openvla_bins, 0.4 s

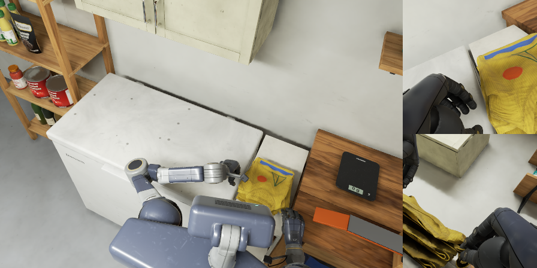R 332 315 1262, 1 -40 91, 6 -91 -40, 0, tips 15 41 125, 21 50 126, 4 51 127, -12 47 121, -28 49 109. L 139 189 1307, 21 65 73, -35 75 -57, 25, tips 15 -27 124, 21 -67 125, 4 -67 126, -13 -68 122, -28 -69 109. Base. Camera 1211, 5 -63 -77

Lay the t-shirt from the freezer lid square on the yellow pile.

127 126 124 135 128 128 0 128 128 128 128 128 128 128 128 128 128 128 128 128 128 128 128 128 128 128 128 128 65 128 128 128 128 128 128 128 128 128 128 128 128 128 128 128 128 128 128
